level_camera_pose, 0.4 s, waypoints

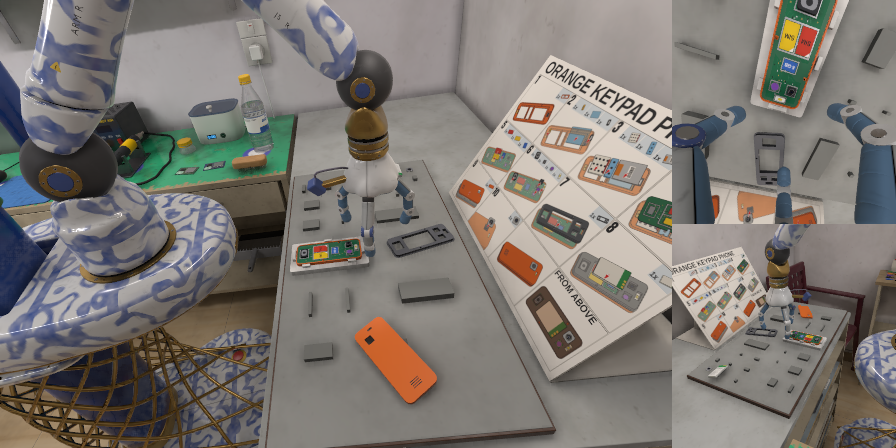R 18 393 465, -1 100 0, 19 0 98, 103, tips 0 -56 146, 53 31 147, -52 30 147. Base. Camera 453, -8 63 77, 99 12 0
R505598366499600500519500598103t500500500i500500500m500500500 B500500500

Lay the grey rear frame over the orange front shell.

R521603369500600500480500598076t500507500i484491500m516491500
